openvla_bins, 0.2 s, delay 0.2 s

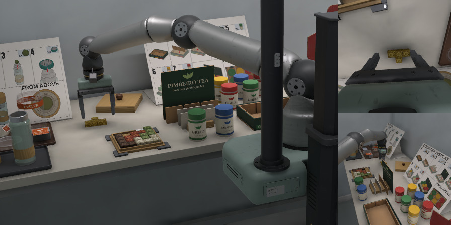R -240 0 1903, 7 94 33, -98 13 -17, 90. Camera 692, -6 -94 -35

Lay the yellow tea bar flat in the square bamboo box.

127 130 130 128 130 129 209
